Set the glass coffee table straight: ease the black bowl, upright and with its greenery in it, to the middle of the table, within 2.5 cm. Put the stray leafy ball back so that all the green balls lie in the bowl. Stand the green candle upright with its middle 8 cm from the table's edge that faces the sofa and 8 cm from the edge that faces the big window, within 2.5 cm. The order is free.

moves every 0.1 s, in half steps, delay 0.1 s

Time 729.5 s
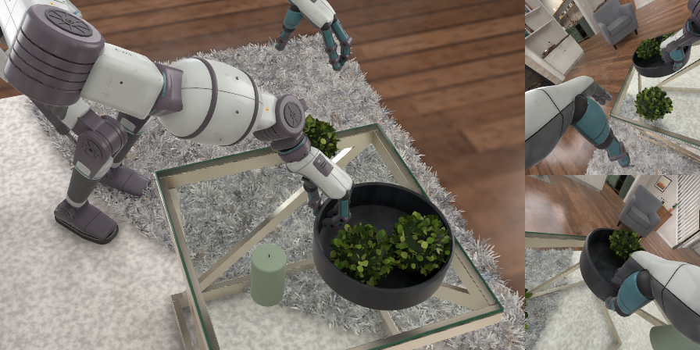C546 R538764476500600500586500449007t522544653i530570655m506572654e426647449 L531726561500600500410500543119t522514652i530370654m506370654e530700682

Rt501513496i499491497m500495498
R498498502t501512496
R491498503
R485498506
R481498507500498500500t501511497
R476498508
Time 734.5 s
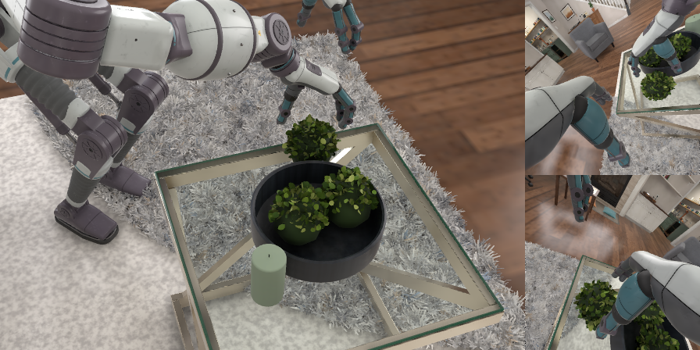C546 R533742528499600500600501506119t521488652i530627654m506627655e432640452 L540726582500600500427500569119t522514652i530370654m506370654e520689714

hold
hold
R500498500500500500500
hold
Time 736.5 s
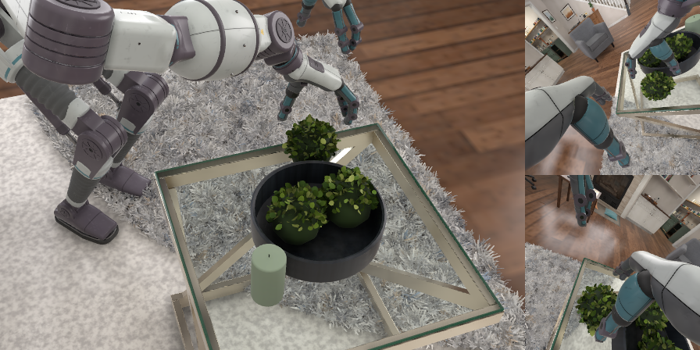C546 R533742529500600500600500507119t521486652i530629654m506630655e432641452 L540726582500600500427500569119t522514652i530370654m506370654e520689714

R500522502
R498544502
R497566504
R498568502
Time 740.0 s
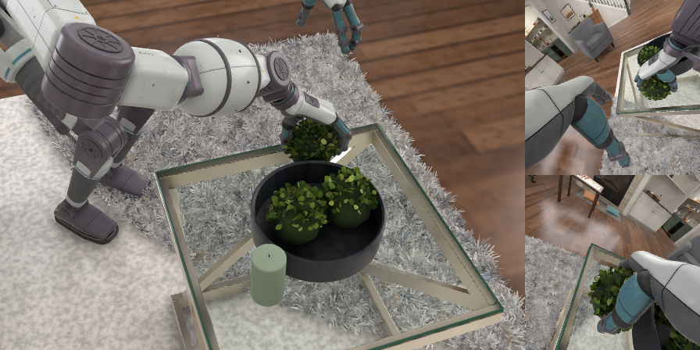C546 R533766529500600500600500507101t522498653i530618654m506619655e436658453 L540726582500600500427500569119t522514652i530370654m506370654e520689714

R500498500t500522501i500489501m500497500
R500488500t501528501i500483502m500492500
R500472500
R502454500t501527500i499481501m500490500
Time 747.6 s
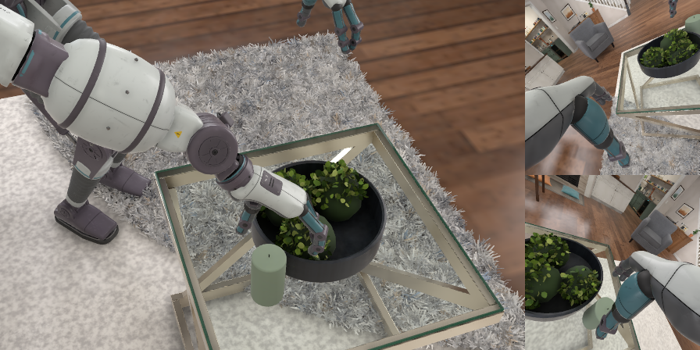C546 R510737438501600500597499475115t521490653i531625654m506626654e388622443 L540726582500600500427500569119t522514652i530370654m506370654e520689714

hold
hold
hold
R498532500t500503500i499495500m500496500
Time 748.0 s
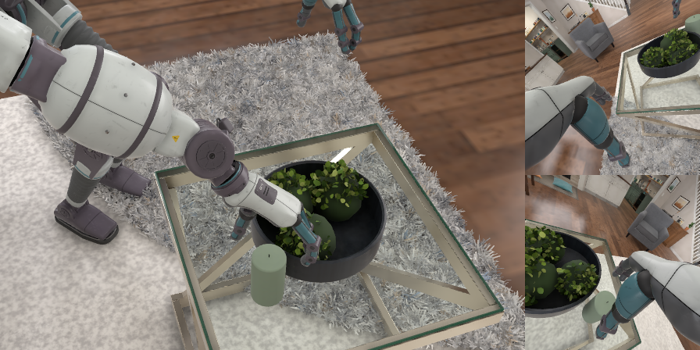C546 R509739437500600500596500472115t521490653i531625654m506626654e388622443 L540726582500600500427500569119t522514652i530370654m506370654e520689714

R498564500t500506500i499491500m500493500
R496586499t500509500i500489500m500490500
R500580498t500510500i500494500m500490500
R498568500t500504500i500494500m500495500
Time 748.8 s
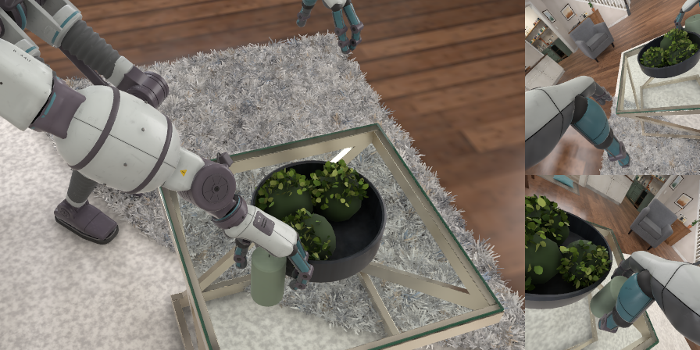C546 R508760437499600500596501472088t521503653i530610654m506612654e393635440 L540726582500600500427500569119t522514652i530370654m506370654e520689714

Rt500502500i500499500
Rt500506500i500496500m500497500
R500504500t500500499i500498499
R500508500t500502500i500496500m500494500
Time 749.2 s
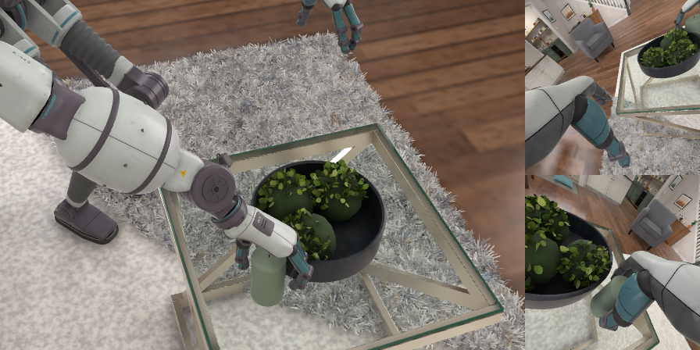C546 R509760437500600500596500472080t521508654i530607655m506610654e393636440 L540726582500600500427500569119t522514652i530370654m506370654e520689714

R500510500t500504500i500494500m500492500
R500508500t500508500i500491500m500490500
Rt500510500i500490500m500489500
Rt500510500i500490500m500489500
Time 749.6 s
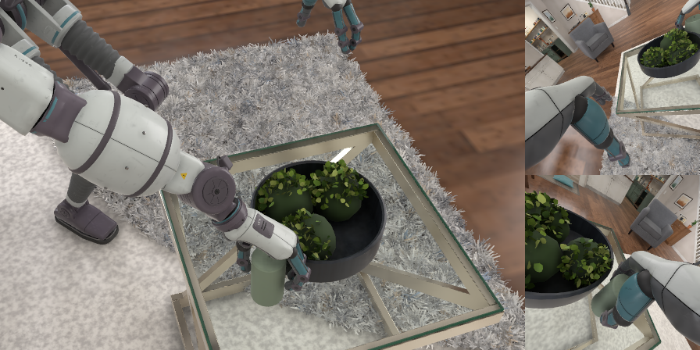C546 R509762437500600500596500472067t522513654i530600655m506601655e393637440 L540726582500600500427500569119t522514652i530370654m506370654e520689714

Rt500497500i500499500m500499500
R500500500t500507499i500495499m500498499
R500494500t501518498i500490498m500496498
R500482500t501526496i500485497m500493498
R500468500
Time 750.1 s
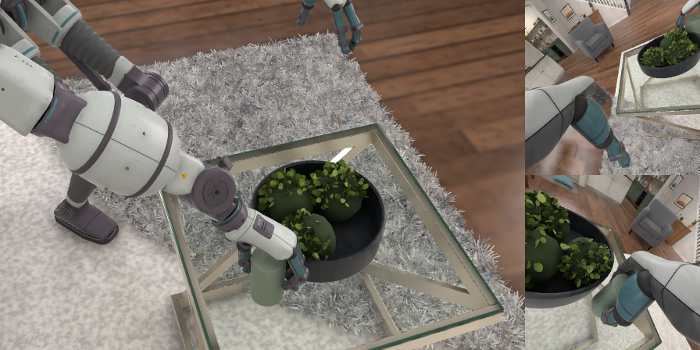C546 R509762437500600500596500472059t522516653i530595654m506596654e393636440 L540726582500600500427500569119t522514652i530370654m506370654e520689714

R500458502t502526496i499483497m501489498
R500460500m501487498
hold
R500492500m501488497
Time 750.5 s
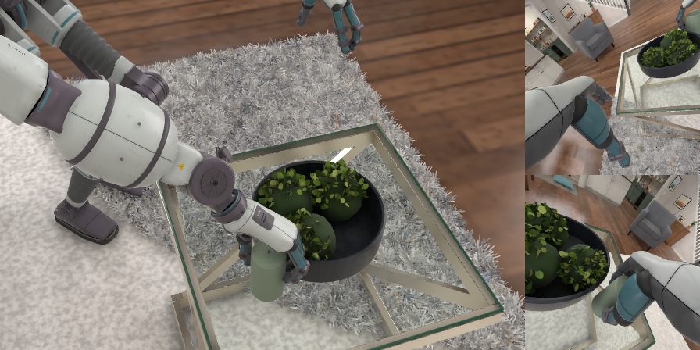C546 R509754437500600500596500472056t522518653i530592654m505596655e392632441 L540726582500600500427500569119t522514652i530370654m506370654e520689714

hold
hold
hold
hold
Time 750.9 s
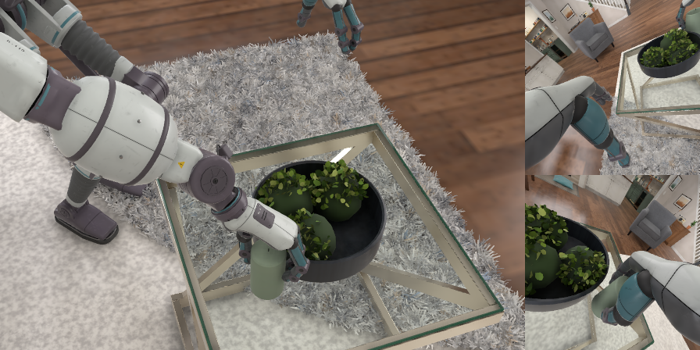C546 R509755437500600500596500472056t522517653i530592654m505595655e392631441 L540726582500600500427500569119t522514652i530370654m506370654e520689714

R478490498500494500500
R453484502500488500500t500526496
R427480523500482500500
R417484547500474500500
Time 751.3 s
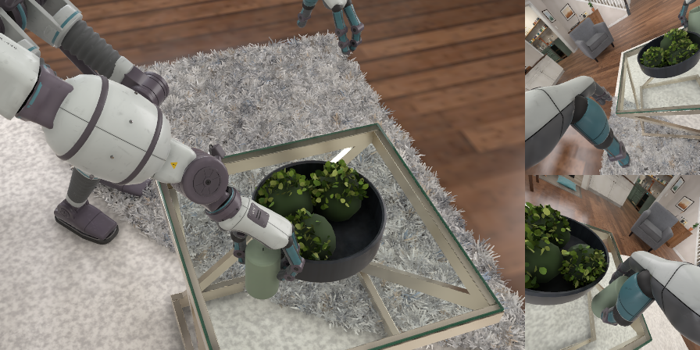C546 R505753437500600500597500476056t522517653i530592654m505595655e388630441 L541726581500600500427500569119t522514652i530370654m506370654e520689714

R416490569500466500500
R422496581502462502500
R429502590502460502500
R437504589502460502500
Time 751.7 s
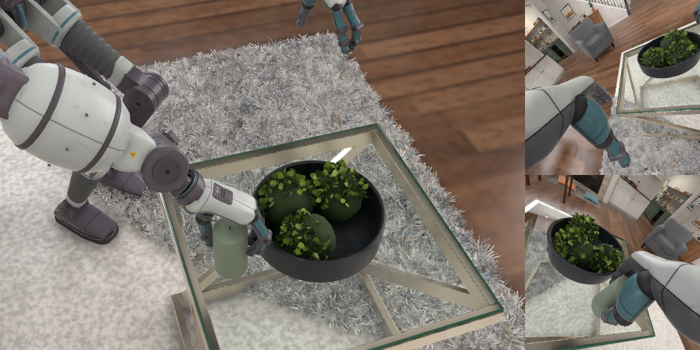C546 R487751451501600499600499500056t522517653i530592654m505595655e374622442 L540726582500600500427500569119t522514652i530370654m506370654e520689714

R441506590502458502500
R445504588502458502500
R449506591502458502500
R450510595502460502500
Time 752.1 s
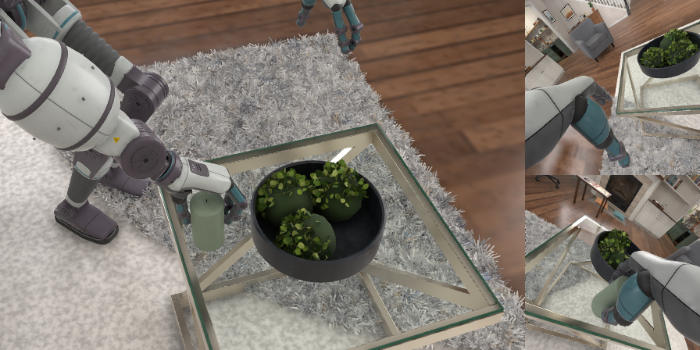C546 R475752468501600500596499528056t522517653i530592654m505595655e386606449 L540726581500600500427500569119t522514652i530370654m506370654e520690714

R454512598500460502500
R455514600502460502500
R466514598502464502500
R477516593502468502500
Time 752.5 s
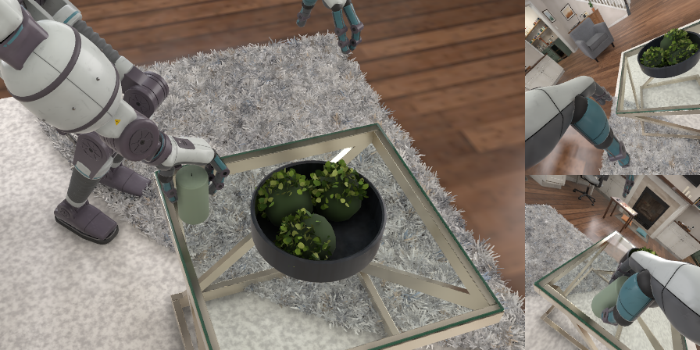C546 R466755487501600500584499554056t522517653i530592654m505595655e392604451 L540726582500600500427500569119t522514652i530370654m506370654e520689714

R488516585502474502500
R498514573502480500500
R511514557500486500500
R518514541500490500500
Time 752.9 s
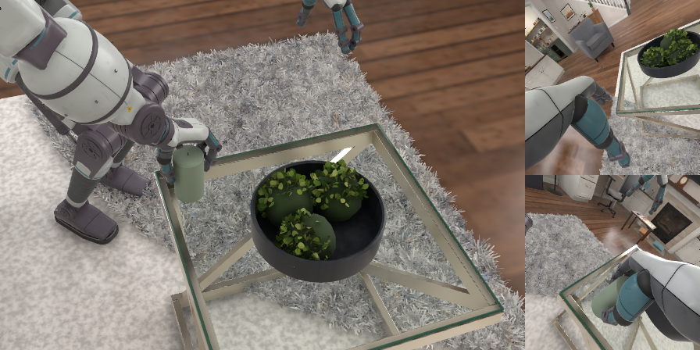C546 R465759503500600500574500567056t522517653i530592654m505595655e396612448 L540726582500600500427500569119t522514652i530370654m506370654e520690714

R515514523
R507516507
R500510500
R498504498
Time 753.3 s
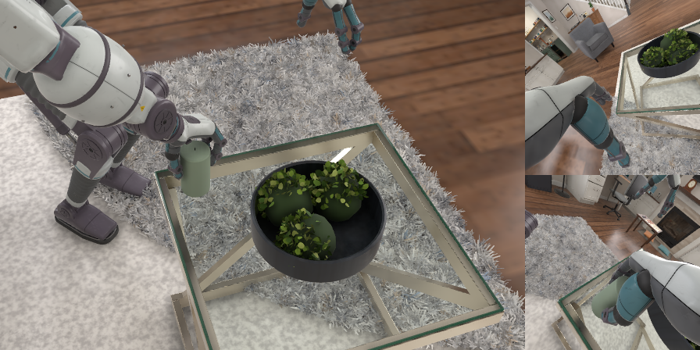C546 R467762508500600500572501569056t522517653i530592654m505595655e398616446 L540726582500600500427500569119t522514652i530370654m506370654e520690714

hold
hold
R500504498t500520497i499489498m501491498
R500502498t500507500i500496500m500497500
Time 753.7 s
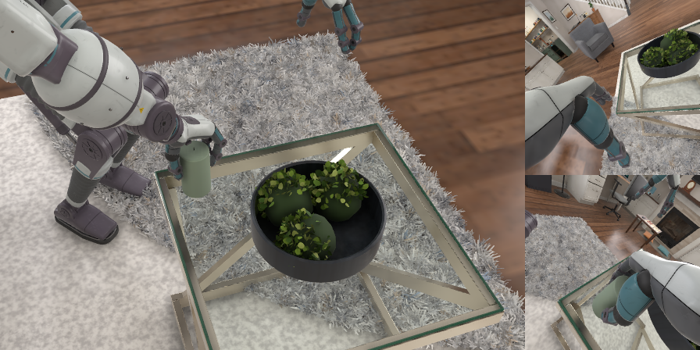C546 R467762508500600500572500569057t522517653i530592654m505595655e397617446 L540726582500600500427500569119t522514652i530370654m506370654e520690714

Rt500499500i500501500m500501500
R500500498
Ri500501500m500501500
R500498500t500499500i500501500m500501500
R500496500t500497500i500503500m500503500
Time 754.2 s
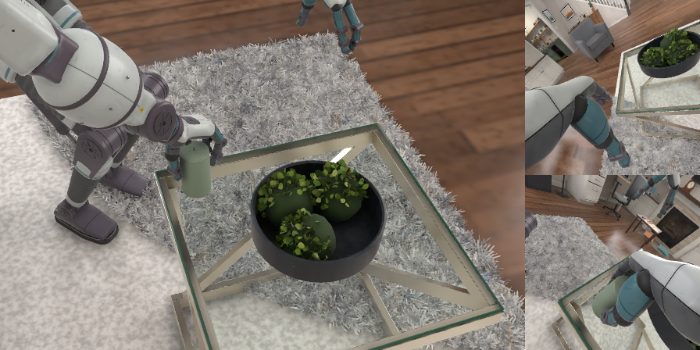C546 R467762507500600500572500569060t522515653i530594654m505597655e398616446 L540726582500600500427500569119t522514652i530370654m506370654e520690714

R500490500t499494500i500509500m500507500
R500476500t499493500i499512500m500509500
R500462500t500492500i499512500m500510500
R500442500t500492500i500511500m501510500
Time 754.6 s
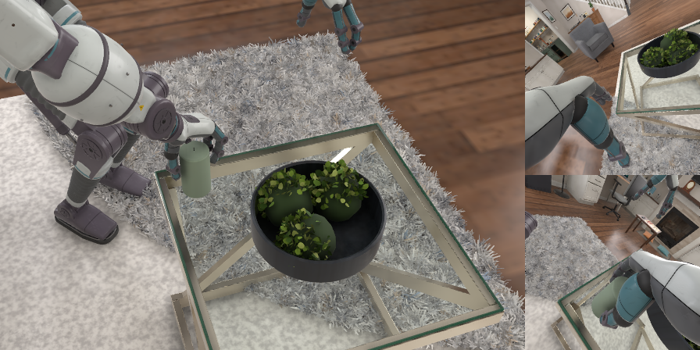C546 R467758507500600500572500569076t521509654i530605655m505605655e399610449 L540726582500600500427500569119t522514652i530370654m506370654e520690714

R498428498t500491500i500510500m501509500
R497412491t500495500e529370586
R492404485e510374589
R489402478e483388582
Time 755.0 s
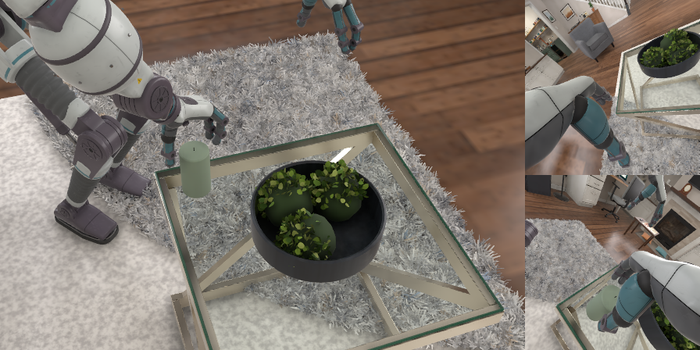C546 R466743506501600500572500569096t521499654i530616655m506615655e402587464 L540726582500600500427500569119t522514652i530370654m506370654e520689714

R487404478e455412566
R487414478e441434549
R491424478e441450537
R493440483e451464528
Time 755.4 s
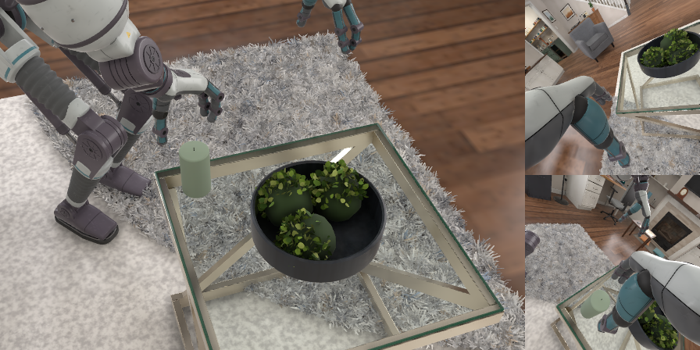C546 R464724502501600500572500569096t521500654i530616655m506616655e390572474 L540726582500600500427500569119t522514652i530370654m506370654e520689714

R496452487e462472524
R497472493e479484515
hold
hold
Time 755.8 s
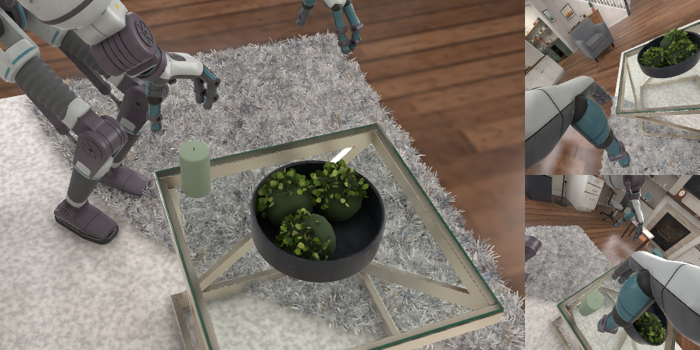C546 R463716500500600500572500569096t521500654i530616655m506616655e385569477 L540726582500600500427500569119t522514652i530370654m506370654e520689714

hold
R500500500
hold
hold
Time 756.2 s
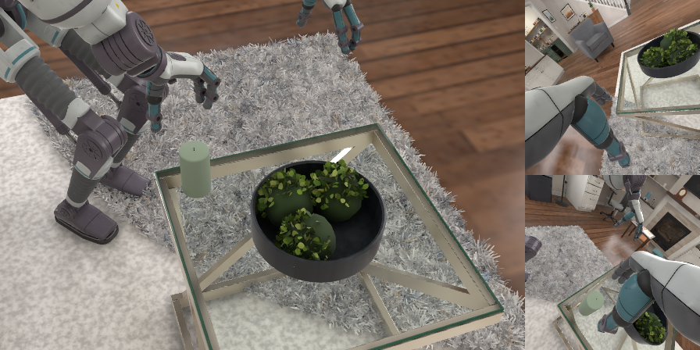C546 R463716500500600500572500569096t521500654i530616655m506616655e385569477 L540726582500600500427500569119t522514652i530370654m506370654e520689714

hold
hold
hold
hold
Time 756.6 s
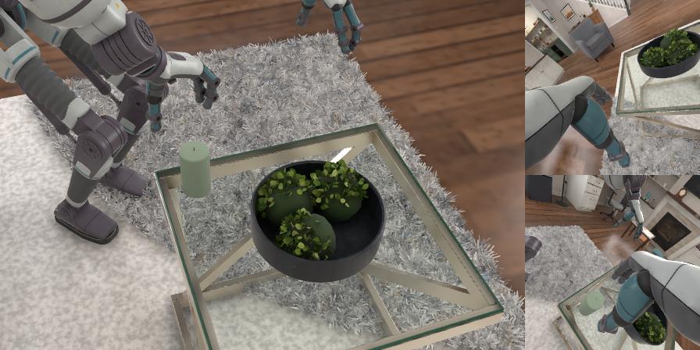C546 R463716500500600500572500569096t521500654i530616655m506616655e385569477 L540726582500600500427500569119t522514652i530370654m506370654e520689714

hold
hold
hold
hold
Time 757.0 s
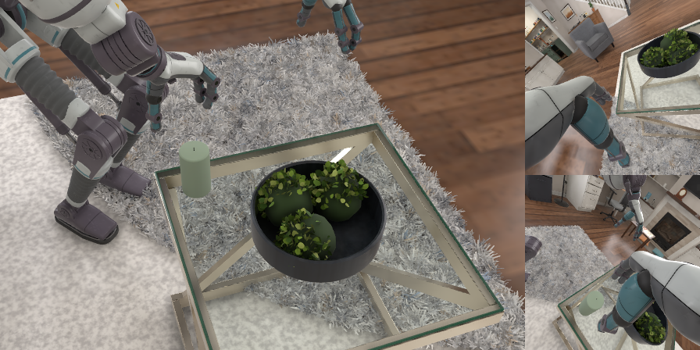C546 R463716500500600500572500569096t521500654i530616655m506616655e385569477 L540726582500600500427500569119t522514652i530370654m506370654e520689714

done
